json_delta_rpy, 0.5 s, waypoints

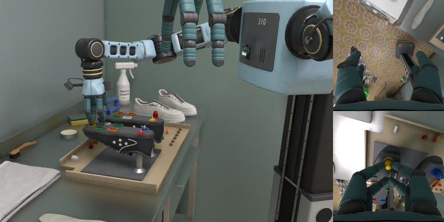R 540 -197 1076, -8 2 -100, -24 -97 0, 11, tips 19 -14 131, 19 14 131, -19 5 128, -19 -6 128. L 430 389 1361, 0 0 -100, 0 -100 0, 112, tips 19 66 131, 19 -66 131, -19 -66 131, -19 66 131. Base. Camera 574 853 1413, -23 -93 -28, -97 23 3

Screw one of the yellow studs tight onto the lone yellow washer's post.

{"right": {"position": {"x": 2.7, "y": 7.0, "z": -0.5}, "rotation": {"roll": 0.1, "pitch": 0.2, "yaw": -23.1}, "grip": 0.00, "thumb": {"thumb_x": 0.2, "thumb_y": 14.1, "thumb_z": -6.0}, "index": {"index_x": 1.0, "index_y": -23.0, "index_z": -11.1}, "middle": {"middle_x": 0.0, "middle_y": -11.9, "middle_z": -6.9}, "ring": {"ring_x": 0.0, "ring_y": 12.1, "ring_z": -6.0}}, "left": {"position": {"x": 0.2, "y": -0.3, "z": 0.0}, "rotation": {"roll": 0.1, "pitch": 0.0, "yaw": 0.0}}, "base": {"forward": -0.1, "left": -0.1, "turn_left": 0.0}}
